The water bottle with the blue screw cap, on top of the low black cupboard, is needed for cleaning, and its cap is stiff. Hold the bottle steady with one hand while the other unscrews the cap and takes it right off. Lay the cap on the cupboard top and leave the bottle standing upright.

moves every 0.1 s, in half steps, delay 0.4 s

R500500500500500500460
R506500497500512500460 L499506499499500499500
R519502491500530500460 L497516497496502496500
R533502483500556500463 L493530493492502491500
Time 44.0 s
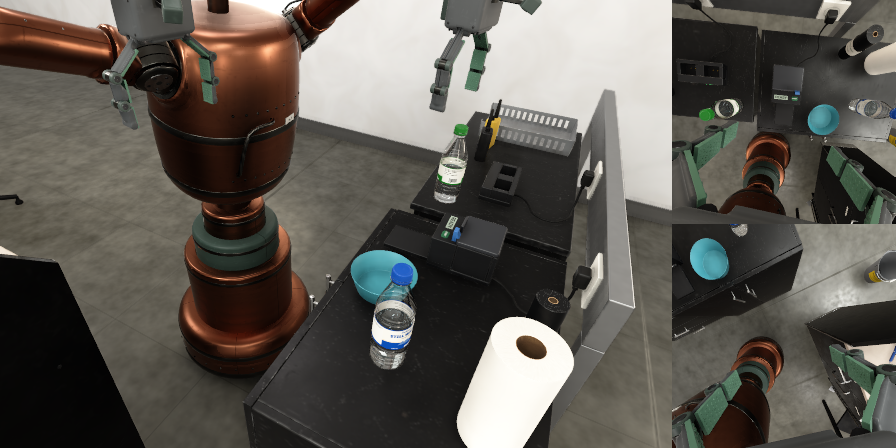C536 R431566417500600500439500421138e351532408 L553562439500600500439500421138e524512522

R548504475500580500500 L491542487488504490500
R558506468500598500500 L482550481486506488500
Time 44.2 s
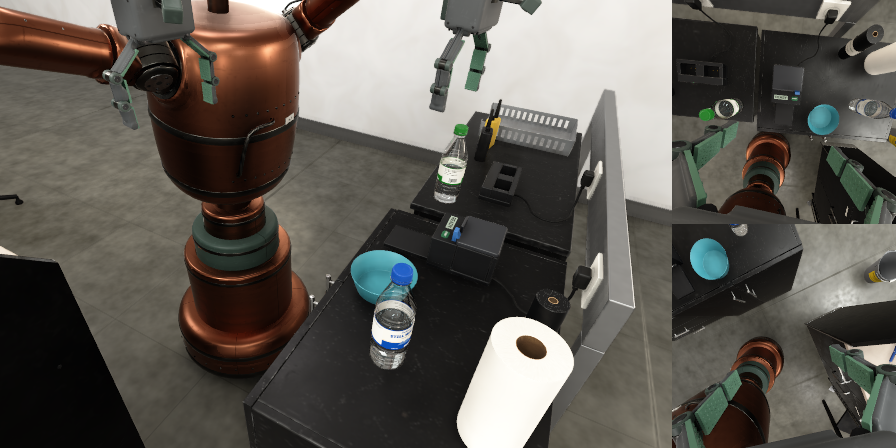C536 R431566417500600500439500421136e351532408 L553562438500600500439500421138e524512522

R565508464500610500500 L477552475485506487500
R569508463499618499500e553466492 L471552472482506484500e503482524
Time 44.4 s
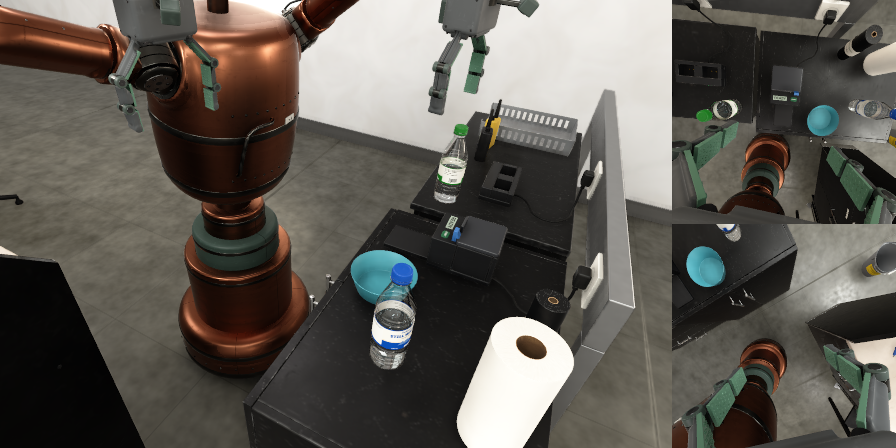C536 R434566415500600500427500432117e353531408 L552565438503600498438500421138e526511524

R571508461499620499500e554464493 L468552469482506484500e497480520
R571508461499620499500e555466495 L466548466482506484500
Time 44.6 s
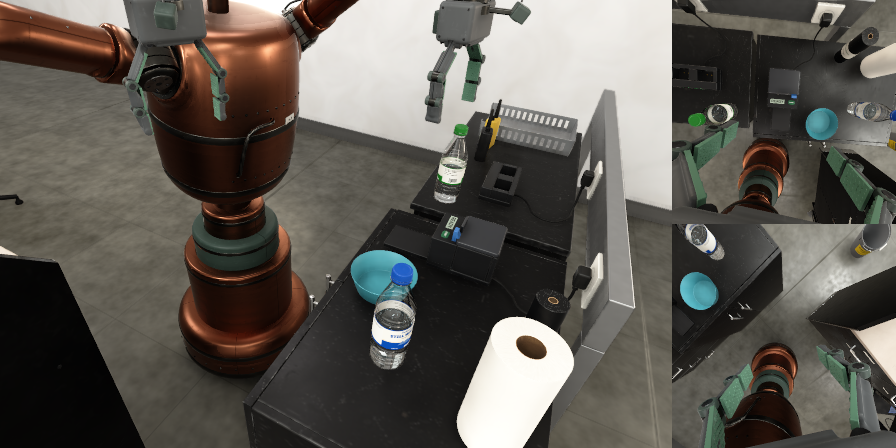C536 R437566413500600500414500449103e355530407 L551568437505600495438499422138e527510526

R571508461499620499500e558470495 L464546465482506484500
R569510460499620499500e560472496 L463544461482508484500
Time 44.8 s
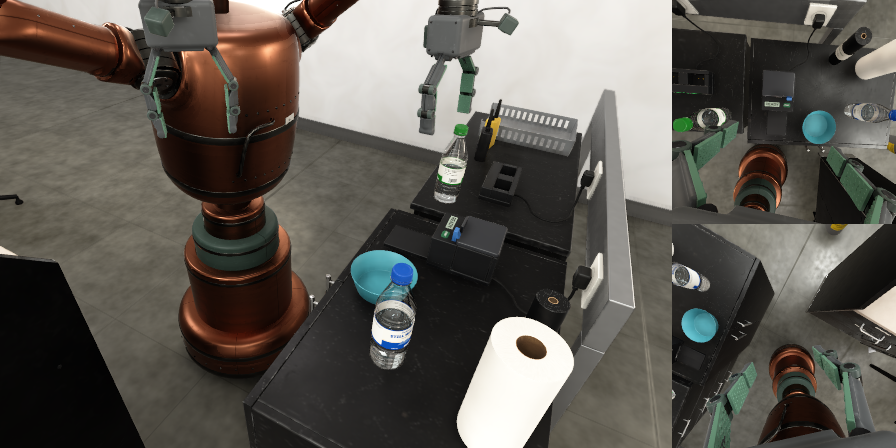C536 R443567409499600501402500482096e359527406 L549573434510599490436499423138e528510529

R569510460499620499500e561474498 L462542462482508484500
R569508463499620499500e561476498 L462540462482508487500
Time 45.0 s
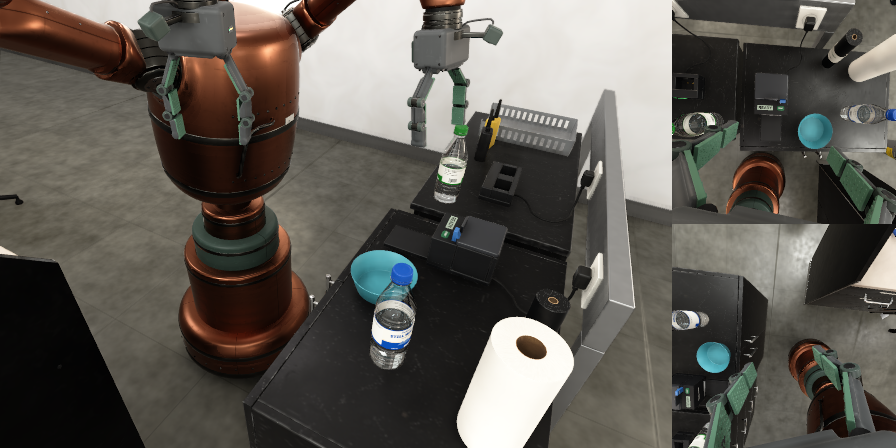C536 R450568406500600501402500520096e364524405 L546578431515598484435498424138e528508530

R569510463499620499500e565476499 L460538460482506487500
R568510461499620499500e565478502 L462538459482506484500
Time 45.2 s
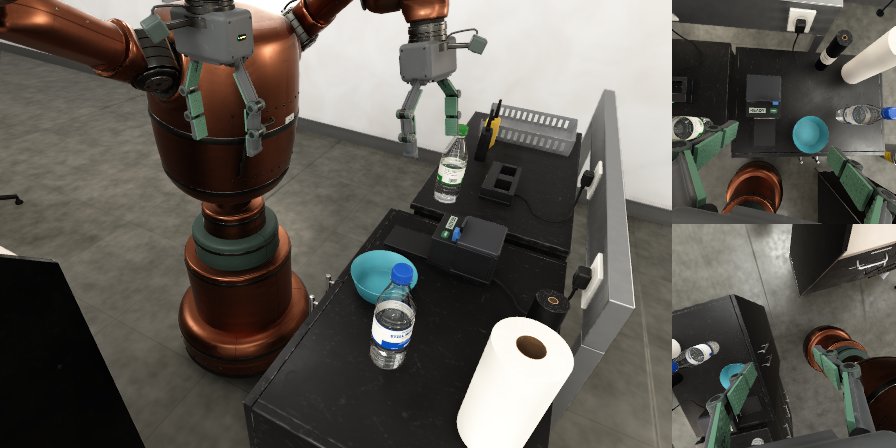C536 R458569401499600501422499562096e373520404 L542583427521595478433497426138e526506530

R569512460499620499500e568480502 L460536458482506484500
R568512461497620500500e569484504 L459536459482506484500
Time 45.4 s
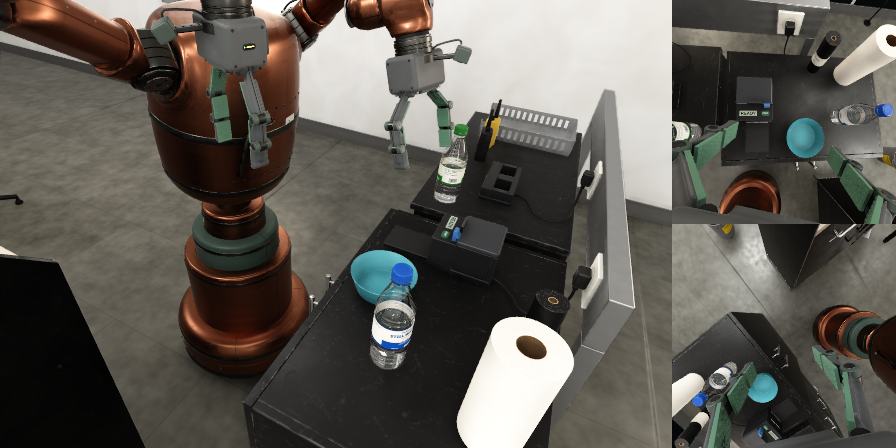C536 R464570398500600501450499587096e379517404 L538587423524593472431496428138e524505529

R571512461497620500500e572484507 L459532456482506484500
R569512463499620499500e573486508 L459534456482508484500
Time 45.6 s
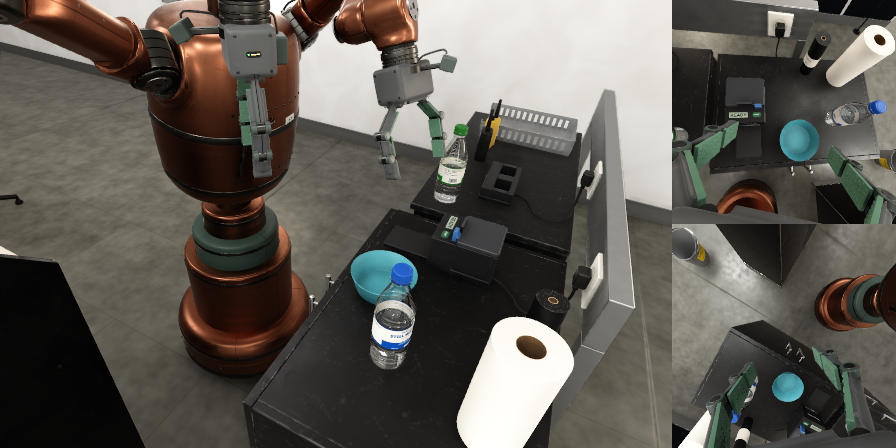C536 R469571395500600501477499597096e382516404 L536589420527591468430496429138e523505528

R571512461499622499500 L460534455482508484500
R568514461499622499500 L462532453482508484500
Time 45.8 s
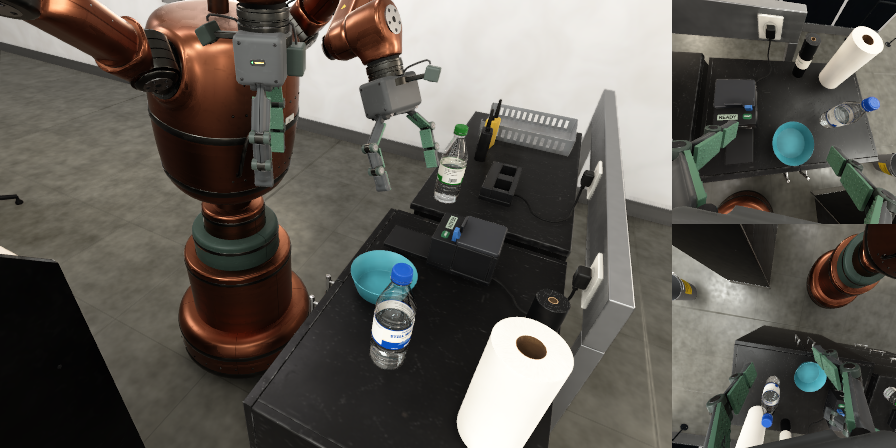C536 R477572390499600501524499597096e392514405 L531594415532586461428496431138e518504525

R569516463497620500500e576514500 L461532452482506484500
R569516463497620500500e576518503 L463530452481506485500
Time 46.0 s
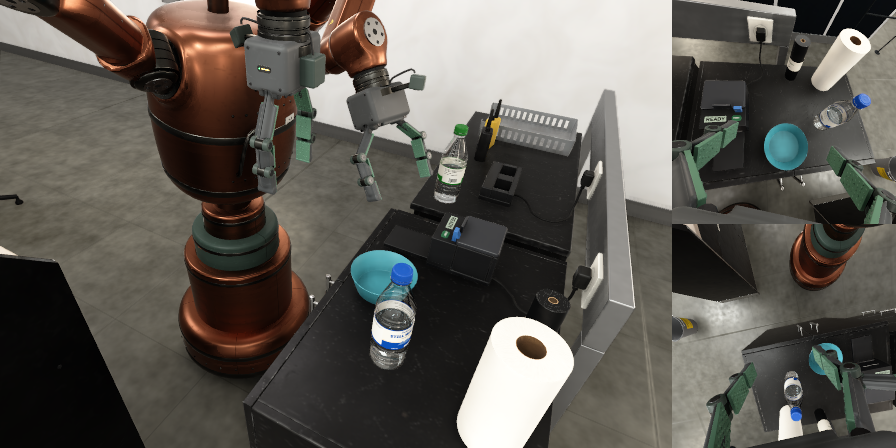C536 R481573388499600500550500587096e395513405 L529596412535584458427496432138e516504523

R568518461499620499500 L463530449481506485500
R568518461499620499500e578528504 L466530449484508485500
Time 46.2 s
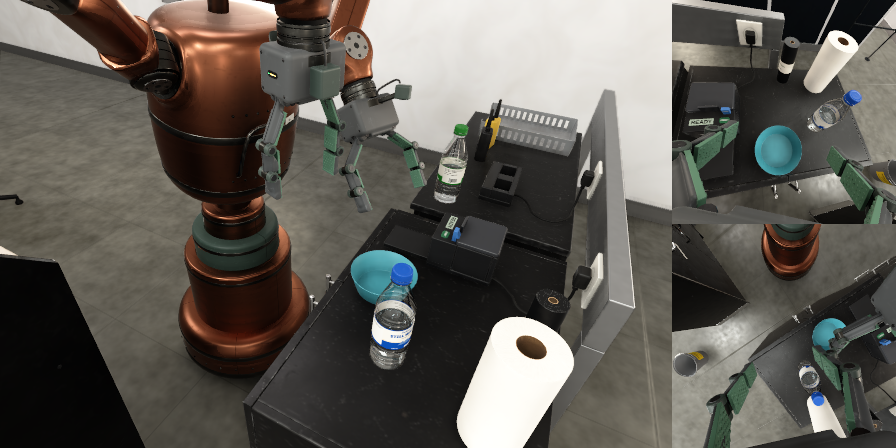C536 R489575383500600501585500553096e406512406 L524600407539578451425497434138e511505517

R569518463499620499500 L466530449482508484500
R569520463499620499500 L469530447482508484500
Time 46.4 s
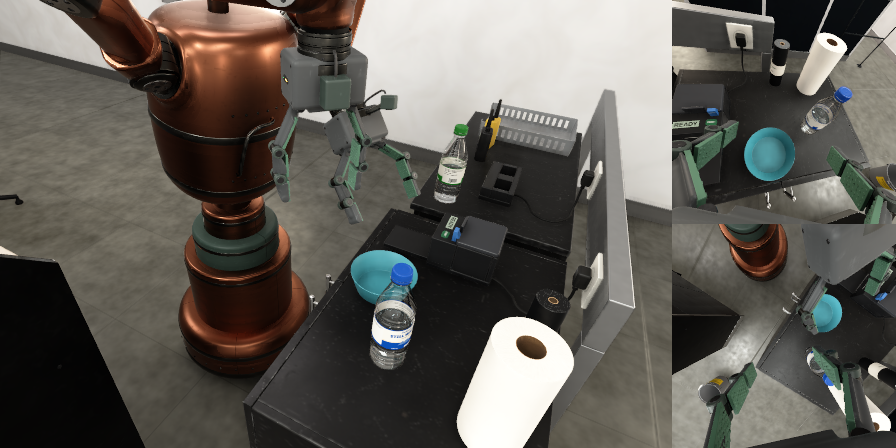C536 R496576379499600501598501518096e413514406 L521603403542573446423497436138e508508513

R569522463497620500500 L472532447482506484500e487558457
R565522464497614500500e589554513 L481530447484506485500e483558458
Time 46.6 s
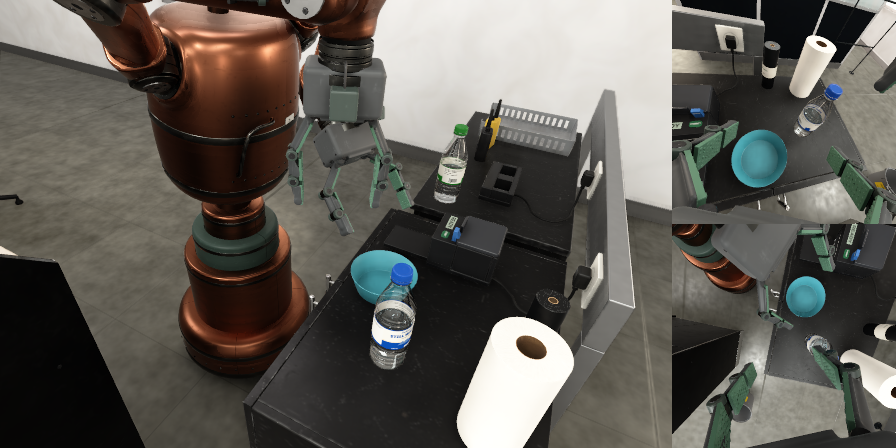C536 R500577377500600501599500490096e417515406 L518605399544569443422497437138e508510512

R558522468497606500500 L486528450484506485500e487558463
R549520473499590499500 L494524456486506488500e494554470
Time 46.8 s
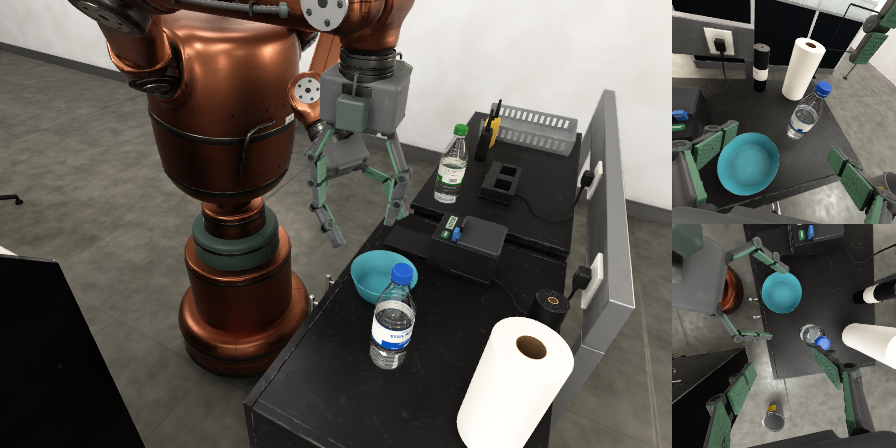C536 R508580372500600501584501446096e429519407 L514609393546563437420498439138e506516506

R540516479499572499500 L500520465489504491500e498546477
R529512484499552499500 L505512476490504493500e502532487
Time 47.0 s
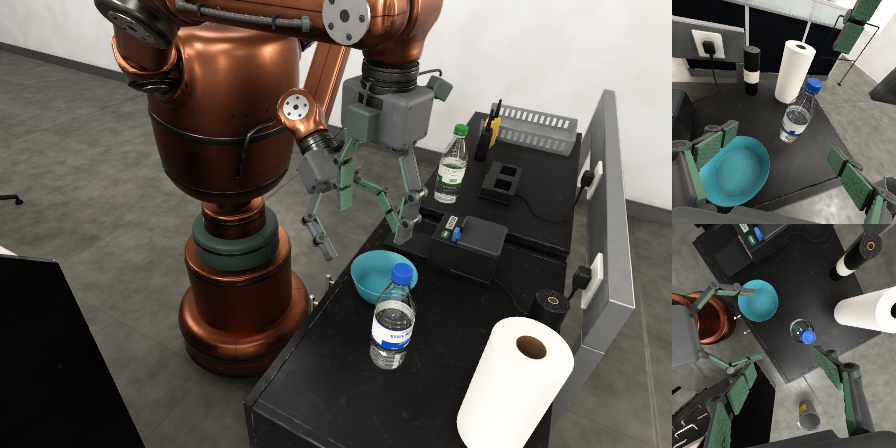C536 R513581370500600501565501424096e433521408 L513611389548559434420499441138e505519503

R519508491499536499500 L503508486
R510504493500522500500 L503504492
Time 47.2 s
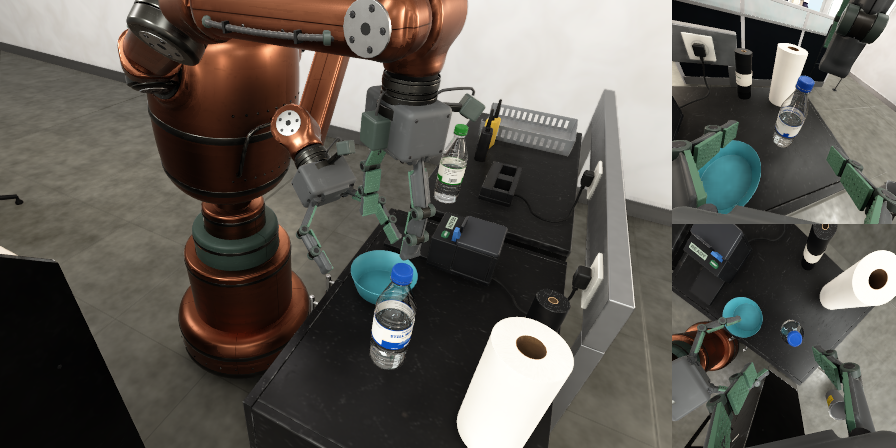C536 R518583367499600500537501407096e441527409 L512614385549553431419499442138e503524500

R506500497500512500500 L502502496499500499500
R504500499 L501500499
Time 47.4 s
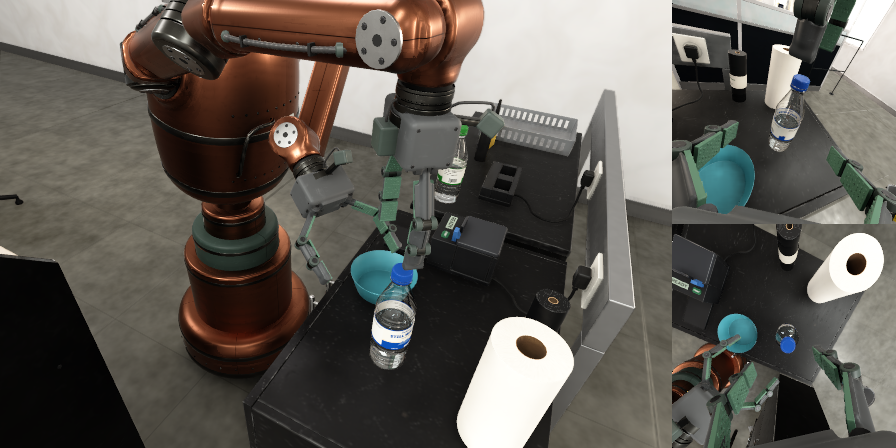C536 R521585365500600501516501401096e448532411 L512615381549550429418500443138e503529497

hold
hold
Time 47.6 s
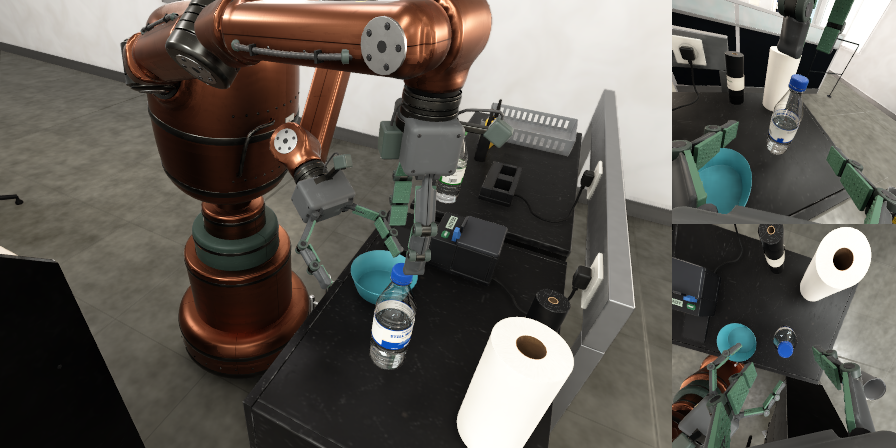C536 R523586364500600500506500400096e452536412 L512616380549548427417500444138e503531497

hold
hold
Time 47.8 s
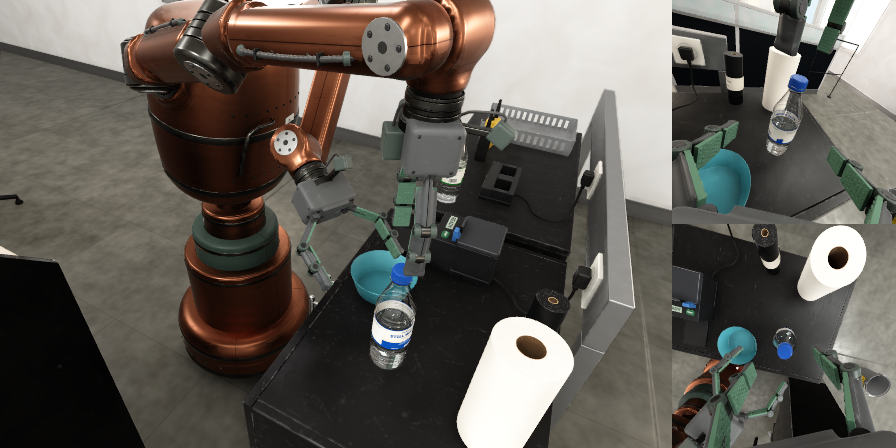C536 R523586363500600501502501400096e454538413 L513616380550547427417500444138e503532496

hold
hold
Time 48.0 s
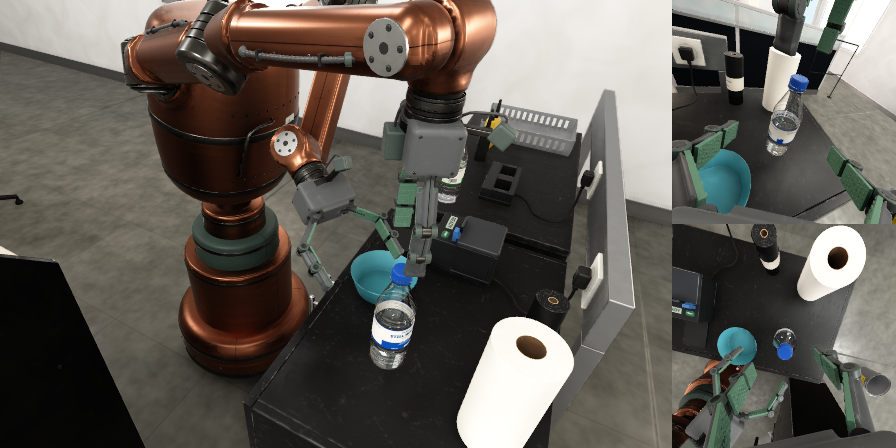C536 R524586363500600500502500400096e455539413 L513616380550547427417500444138e503532496

R499498501
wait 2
R500498503500502500460 L501500499500500500478
R499502501500510500460 L510508485
R500506500500516500460 L522520468500500500465
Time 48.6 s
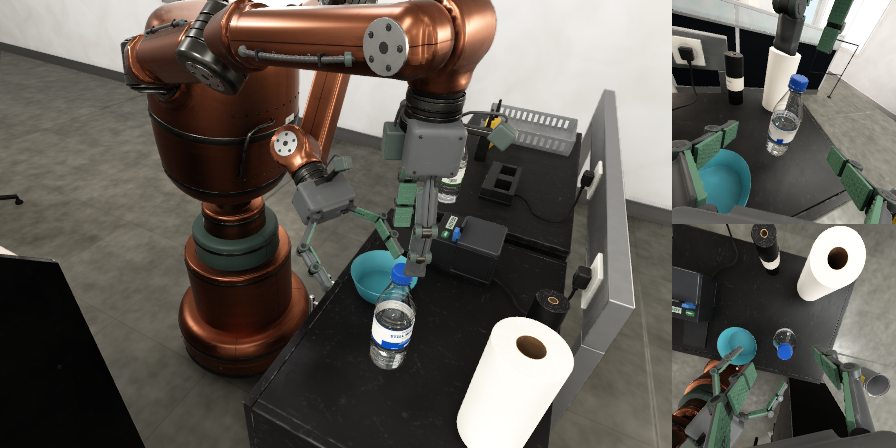C536 R524586363500600500502500400096e454539413 L513616380550547427417500444138e503532496

R499512499500522500460 L533532450
R500514500500524500462 L540538440500500500462e518590481
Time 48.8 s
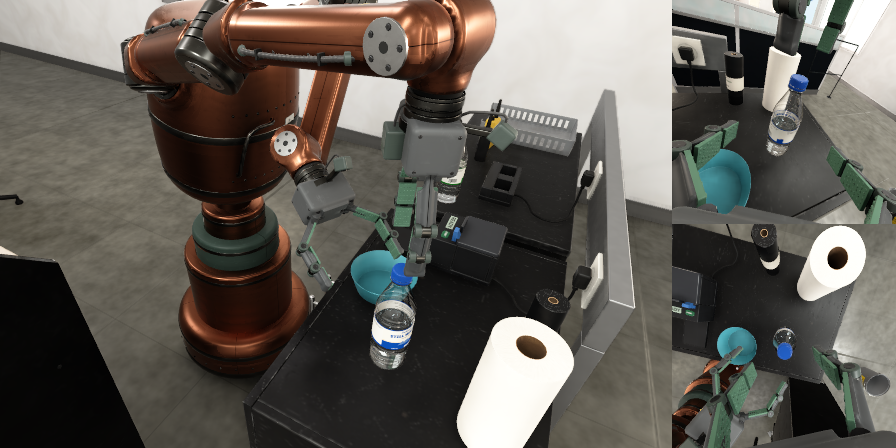C536 R524586363500600500502500400096e454538413 L513616380550547427417500444138e503532496

R500512500500524500500 L539536442e512588483
R500510503500522500500 L536532450497502500465e513588485
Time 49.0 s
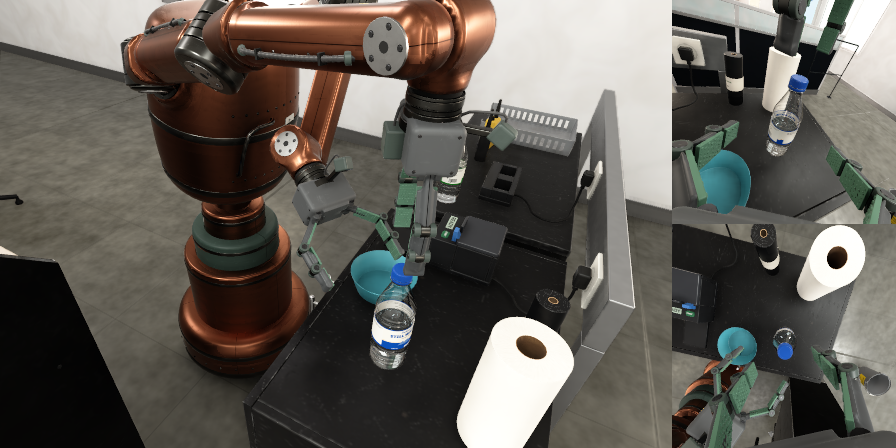C536 R523586363500600500499500400086e454538413 L514617378550547427417500444131e503535495

R500510503500522500500 L525524463497502500500e506566492
R499510501500522500500 L518516475497500500463e506552495
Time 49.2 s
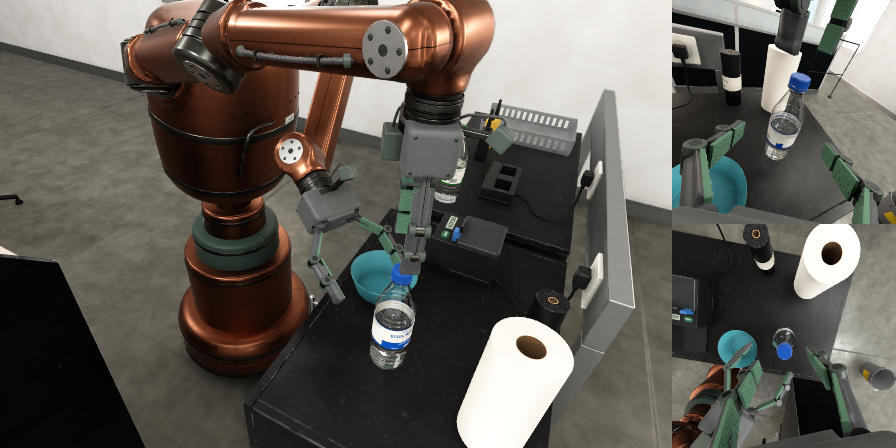C536 R523587363500600500494500400073e454538413 L516619375550547427418500443119e503538494

R500510500500520500500 L507508488e503530497
R500508500500518500500 L503502494
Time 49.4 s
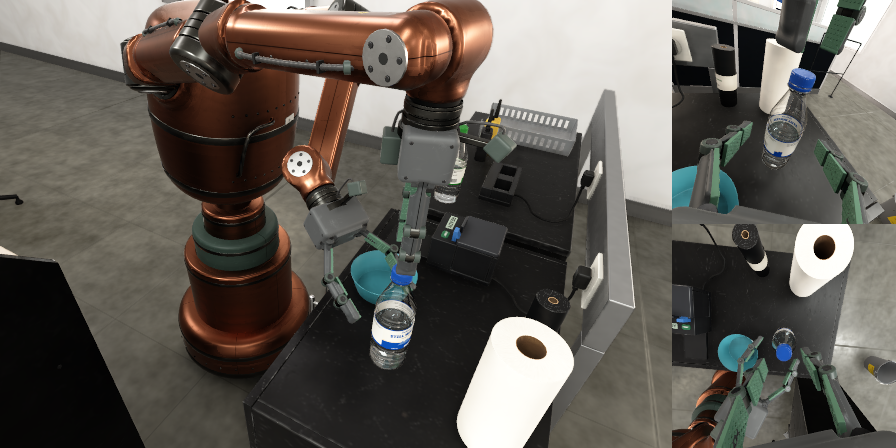C536 R523588363500600500486500401056e453538412 L520623369550548428418500443100e504547492

R499504501500512500500
R499502501500508500500
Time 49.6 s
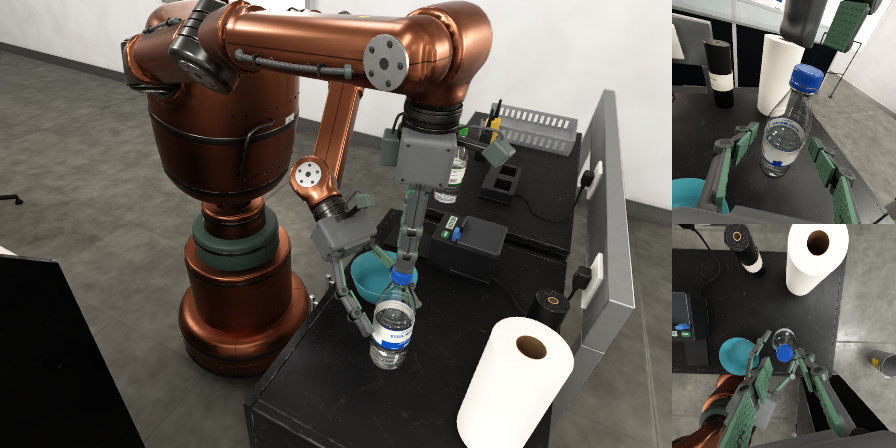C536 R523589363500600500479500402044e452538412 L522626365550547427417500444082e505553491

hold
hold
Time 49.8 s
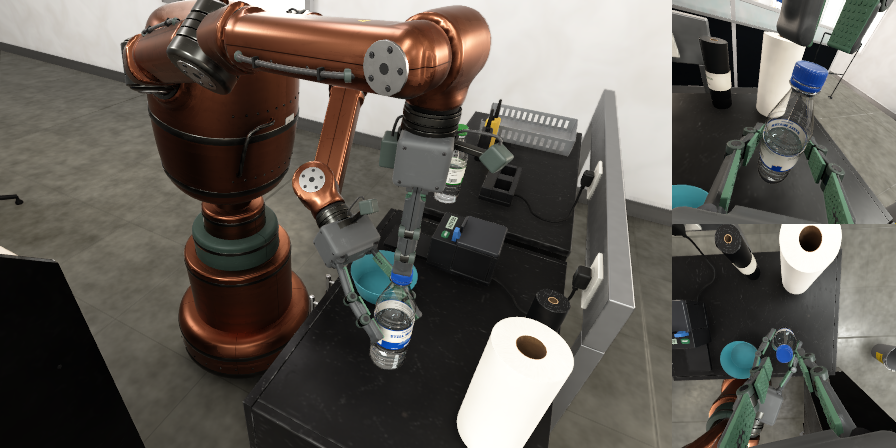C536 R523590363500600500473500404044e452538411 L523627363550547427417500444064e505557491

L501498501500500500494
hold
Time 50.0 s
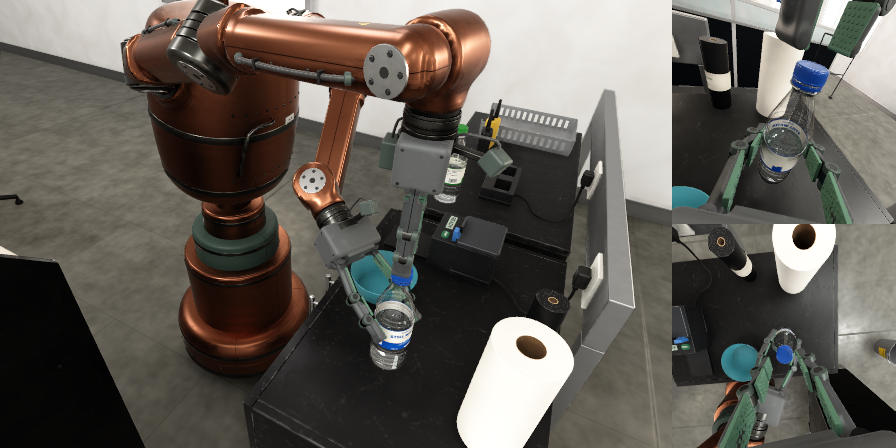C536 R523591363500600500468500405044e452538411 L523627363550547427417500444061e505557491

hold
hold
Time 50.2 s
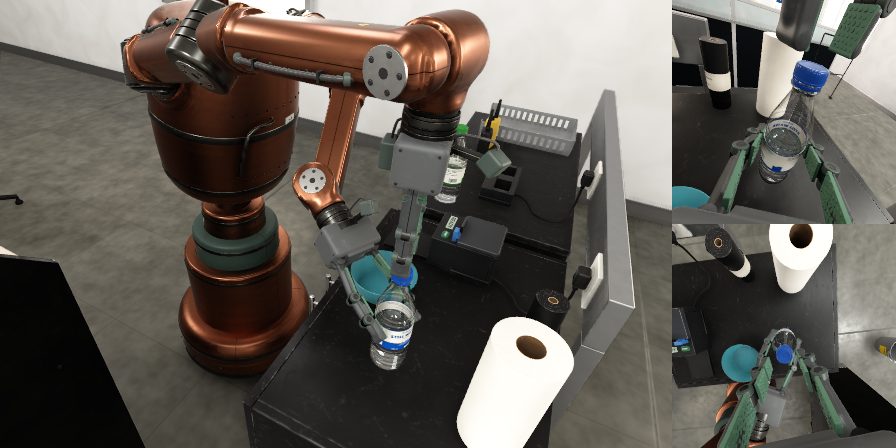C536 R523591363500600500467500406044e452538411 L523627363550547427417500444059e505557491

hold
L500498500
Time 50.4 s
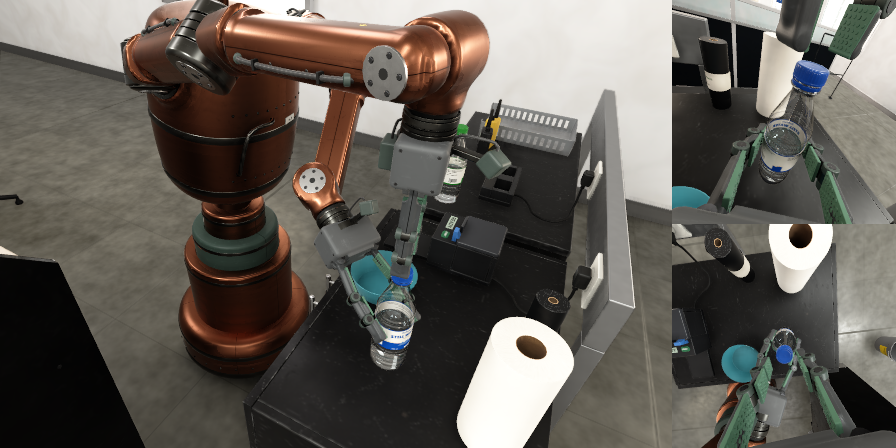C536 R523591363500600500467500406044e452538411 L523627363550547427417500444059e505557491

R500502503 L500498500500500500509
R501512501
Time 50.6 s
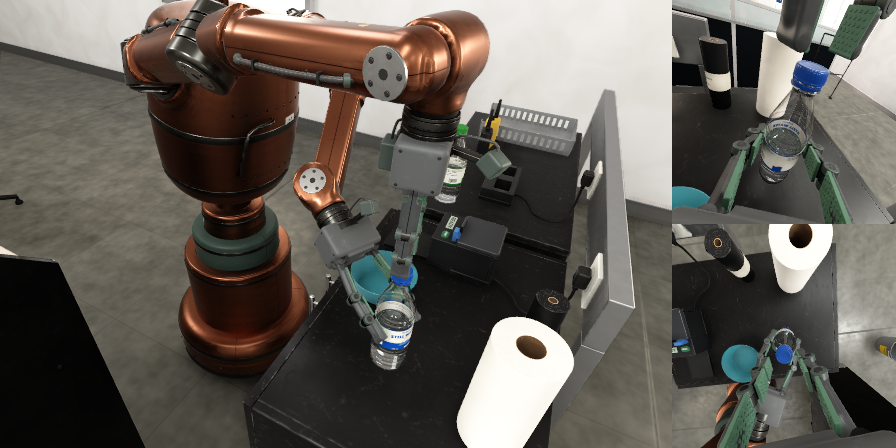C536 R523591363500600500467500406044e452538411 L523627363550547427417500444059e505557491

R503524500500500500497
R501526499 L499498501500500500507
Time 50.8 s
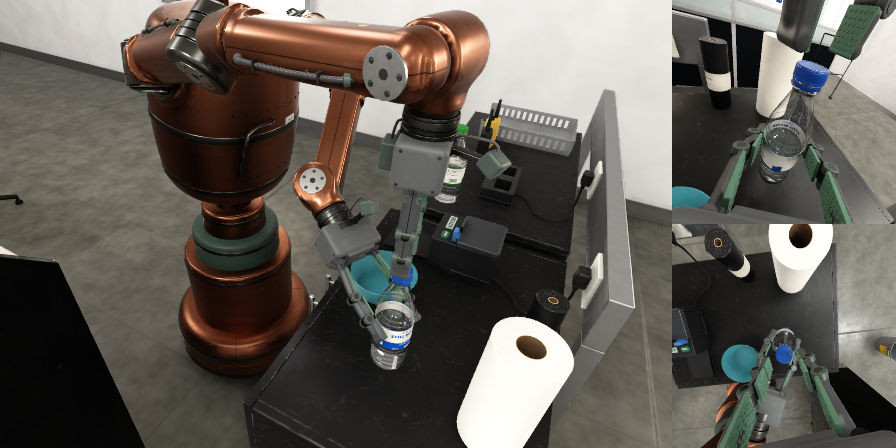C536 R523591363500600500467500406044e452538411 L523627363550547427417500444059e505557491

R500522500500500500483
R499512501
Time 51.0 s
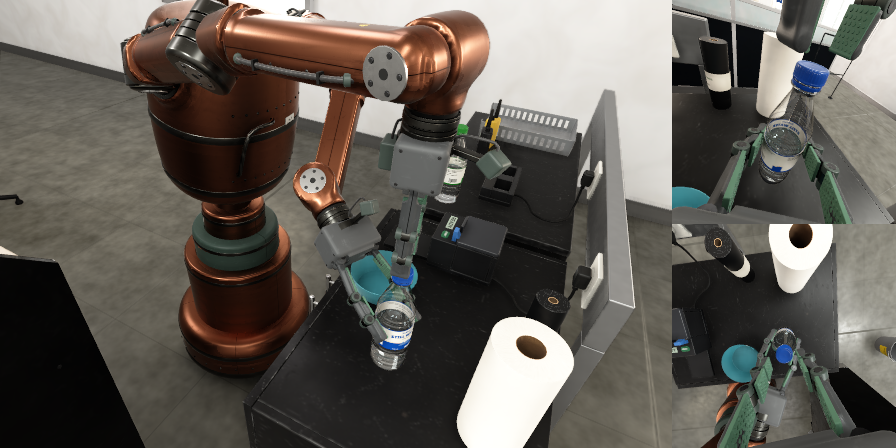C536 R523591363500600500467500406044e451538411 L524627363550547427417500444059e505557491

hold
R501502501500498500500
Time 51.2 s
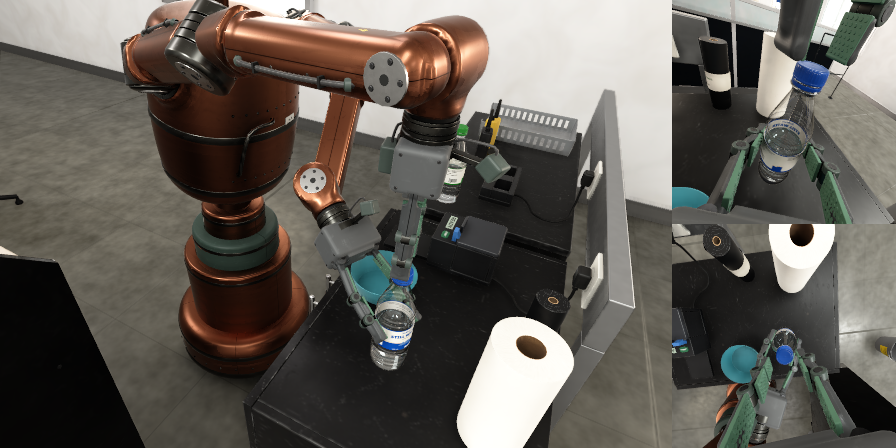C536 R524594363500600500467500406041e452539411 L524627363550547427417500444060e505557491

R501502501500492500500
R501502501500474500493
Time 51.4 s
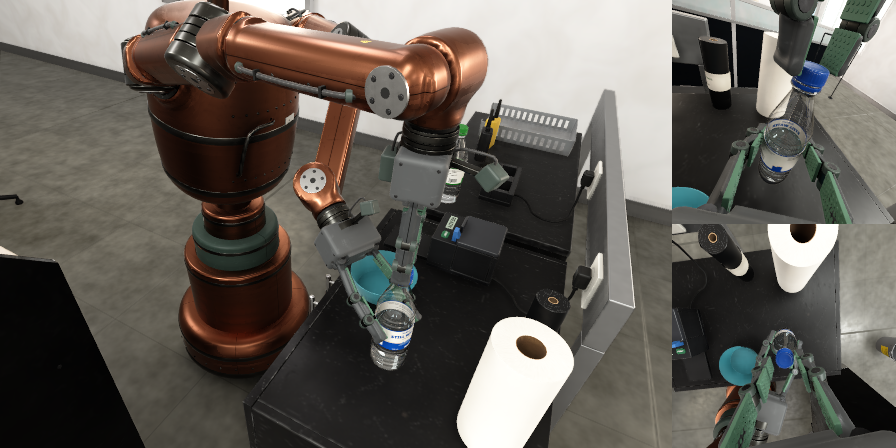C536 R524596363500600500467500406034e451539410 L524627363550547427417500444060e505557491

R501502501500452500504
R501502501500424500500
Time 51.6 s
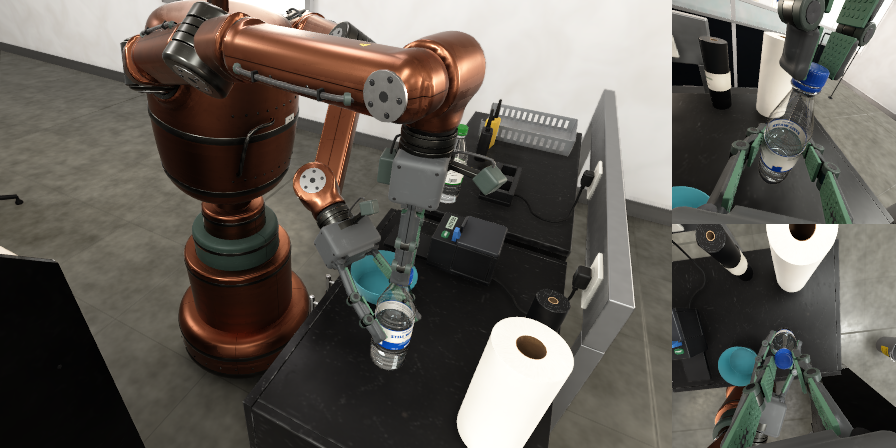C536 R523596363500600500467500406031e451539410 L523627363550547427417500444060e505557491

R501502501500400500500
R500502503500380500500
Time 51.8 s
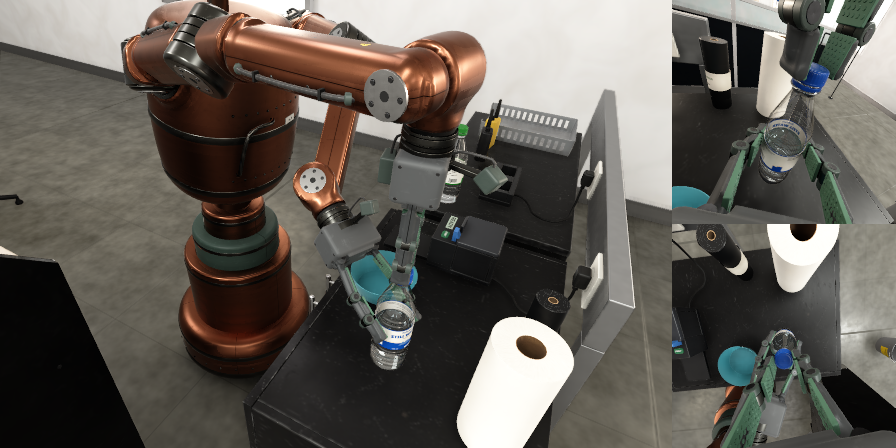C536 R524596363500600500468500405030e451539410 L524627363550547427418500443060e505557491

R500502503501370499500
R500502503501366499500
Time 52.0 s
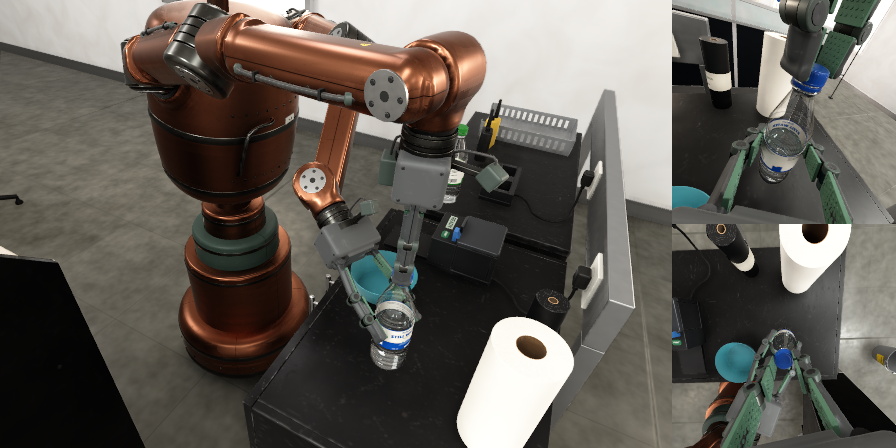C536 R524596363500600500485500401030e451540410 L524627363550547427418500443060e505557491

R501502501501366499500
R501502504500366500500
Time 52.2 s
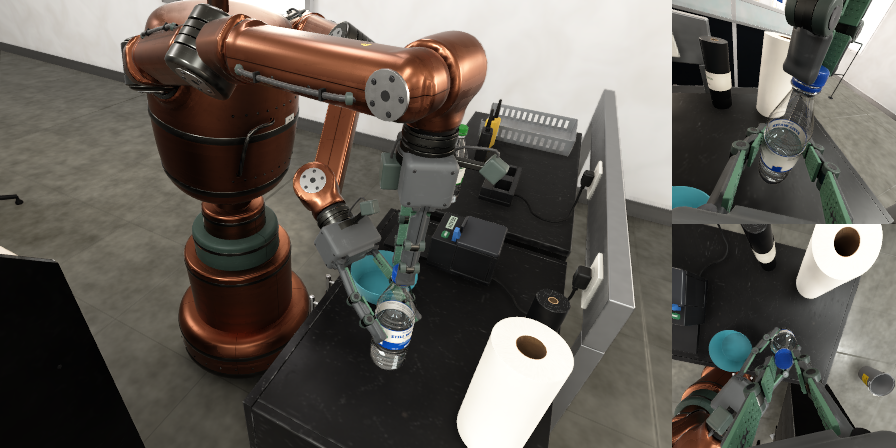C536 R524596363499600500518500402030e451540410 L524627363550547427418499443060e505557491

R501502504500366500500
R500502503500366500500
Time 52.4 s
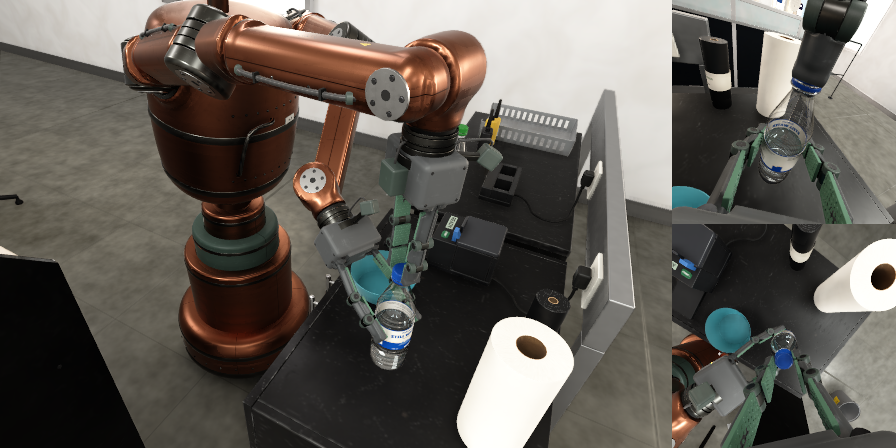C536 R524596363500600500546500411030e451540410 L523627363550547427417500443060e505557491

R500502503501366499500
R500502503501366499500
